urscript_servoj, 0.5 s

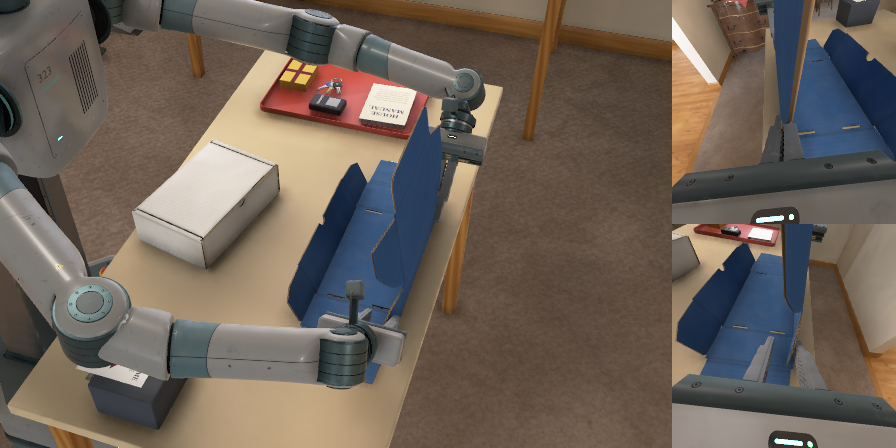R joints 78 35 -83 53 133 -71 -83, 772 -182 44, 2 79 -62, 100 -2 0, 36. L joints 73 21 -67 37 122 -78 -85, 800 103 36, -2 -82 -57, -100 2 1, 3. Torso joints 588. Base. Camera 967 -1016 1106, -22 68 -70, 95 30 -1
servoj([1.3529, 0.6059, -1.4408, 0.9215, 2.3296, -1.2378, -1.4535]) # right
rq_move(183) # right
servoj([1.2765, 0.3660, -1.1639, 0.6517, 2.1267, -1.3687, -1.4794]) # left
rq_move(250) # left
set_torso([0.588])
set_base([0.000, 0.000, 0.0000])

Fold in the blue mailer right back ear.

servoj([1.3801, 0.7329, -1.5755, 1.4412, 2.1542, -0.7335, -0.9573]) # right
servoj([1.2724, 0.3638, -1.1616, 0.6440, 2.1271, -1.3659, -1.4905]) # left
rq_move(255) # left
set_base([0.000, 0.000, -0.0001])
